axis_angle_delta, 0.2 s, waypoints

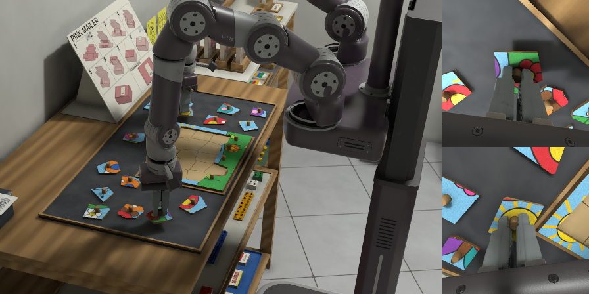R 520 -179 52, 0 0 -100, -71 71 0, 10. L 380 341 52, 4 -2 -100, 86 51 3, 10. Base. Camera -156 1605 1041, 25 -82 -51, -95 -32 4

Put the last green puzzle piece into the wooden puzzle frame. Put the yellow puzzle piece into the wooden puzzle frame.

right position: 0.0 0.0 0.8; rotation: 0.04 1.00 -0.05 0.2; gripper: 0.0
left position: -0.1 0.0 0.8; rotation: 0.01 0.80 0.60 0.1; gripper: 0.0
base: 0.0 0.0 0.0
